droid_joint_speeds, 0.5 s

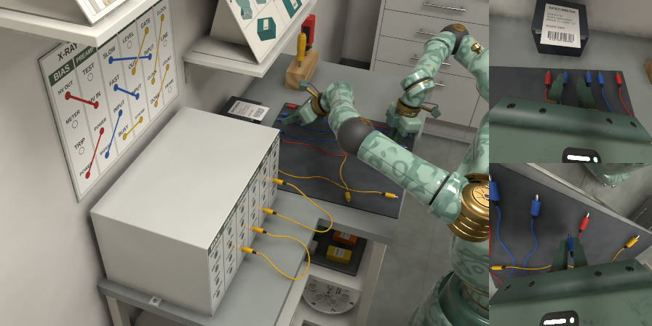R joints 118 37 -94 132 -116 95 19, 407 -91 902, 12 13 -98, -75 66 0, 12. L joints 116 -4 -113 64 -143 73 -113, 731 -38 906, 77 4 -64, 4 -100 -1, 26. Torso joints 192. Base. Camera 80 1189 1891, 42 -64 -65, -83 -55 0

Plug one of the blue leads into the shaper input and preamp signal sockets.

[0.00, 0.00, 0.00, 0.00, 0.00, 0.00, 0.00, 1.00, -0.01, -0.01, 0.00, -0.01, 0.00, 0.00, 0.00, 0.77, 0.000, 0.000, 0.000, 0.000]
